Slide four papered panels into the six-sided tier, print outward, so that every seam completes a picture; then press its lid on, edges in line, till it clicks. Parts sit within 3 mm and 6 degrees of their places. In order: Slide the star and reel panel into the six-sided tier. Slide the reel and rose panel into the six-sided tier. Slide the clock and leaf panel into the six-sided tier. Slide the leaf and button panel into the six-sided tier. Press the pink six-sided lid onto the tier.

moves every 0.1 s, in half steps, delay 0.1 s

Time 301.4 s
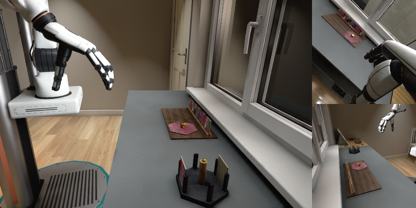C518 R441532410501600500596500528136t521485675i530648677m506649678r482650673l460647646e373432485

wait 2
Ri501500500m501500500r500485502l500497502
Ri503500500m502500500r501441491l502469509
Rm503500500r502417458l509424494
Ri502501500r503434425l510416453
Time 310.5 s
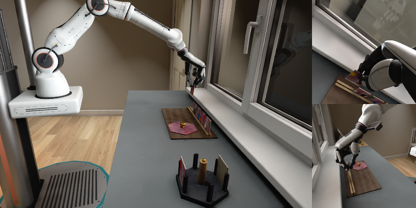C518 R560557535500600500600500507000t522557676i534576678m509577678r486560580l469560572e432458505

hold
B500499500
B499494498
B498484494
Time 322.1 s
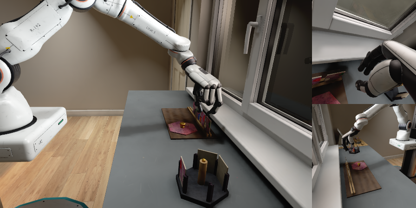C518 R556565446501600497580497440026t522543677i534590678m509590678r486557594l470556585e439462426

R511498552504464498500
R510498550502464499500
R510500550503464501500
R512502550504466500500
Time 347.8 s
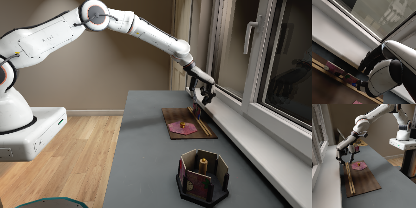C518 R563571495499600500600501507026t521543676i534590678m509590678r486557594l470555585e445478439

hold
hold
hold
hold
R498496496
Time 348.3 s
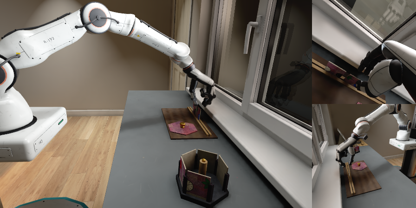C518 R563574497500600500600500507026t521543676i534590678m509590678r486557594l470555585e445479439

hold
R498496496
hold
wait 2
R495514498
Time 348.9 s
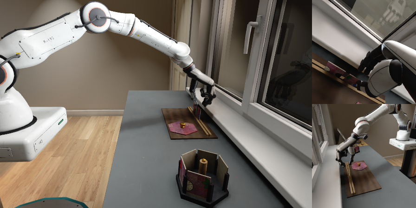C518 R563573496500600500600500507026t521543676i534590678m509590678r486557594l470555585e445478439

R495530498t500502500i500497500m500497500
R495536498i499498500m500498500
R497528499t500506499i499497499m500497499r500500498l501500498
R497514499t500499500i500499500m500499500r499500500l501500500
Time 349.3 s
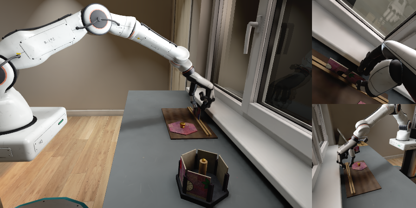C518 R563578496500600500600500507023t521544676i534588678m509588678r486557594l470555585e446480439

Rt500503499i500498499m500497499r500500499l500500499
Rt500500501i500499500m500499500r500500501l500500501
Rt500501500l501500500
Rt500505499i500498500m500498499r500500497l500500498
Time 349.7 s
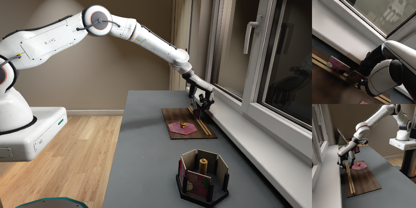C518 R563581496500600500600500507018t521547676i533586677m509586677r486557593l470555584e446481440

Rt500503500i500497500m500496500r500500501l500500501
Rt500502501i500497501r500500501l500500501
R499498498t500501501i500497501m500497501
Rt500504500i500495500m500496500
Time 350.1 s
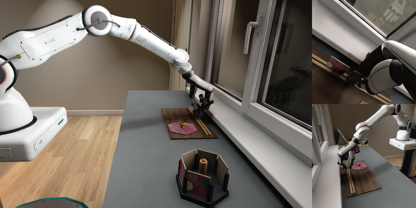C518 R563581496500600500600500507012t521550676i533583678m509582677r486557594l470555585e446481440

Rt500505500i500494500m500495500
Rt500505500i500494500m500495500
Rt500504500i500494500m500495500
Rt500502499i500498499m500499499
